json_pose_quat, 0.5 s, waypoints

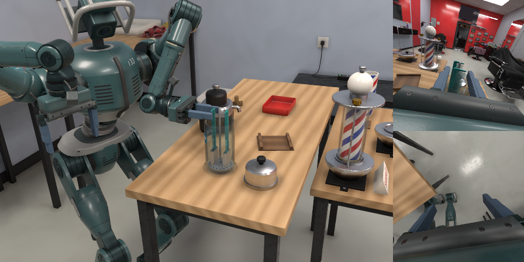R 390 -310 230, 0 0 -100, 0 -100 0, 110. L 466 98 188, 93 37 -1, 37 -93 0, 41. Base. Camera 1222 -668 644, -66 61 -43, 69 72 -4
{"right": {"position": [0.390, -0.310, 0.230], "rotation": [0.000, 1.000, 0.000, 0.000], "gripper": 0.110}, "left": {"position": [0.466, 0.098, 0.188], "rotation": [0.135, -0.698, -0.134, -0.691], "gripper": 0.041}, "base": [0.000, 0.000, 0.000]}

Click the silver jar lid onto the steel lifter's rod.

{"left": {"position": [0.470, 0.094, 0.240], "rotation": [0.120, -0.767, -0.158, -0.610], "gripper": 0.045}}
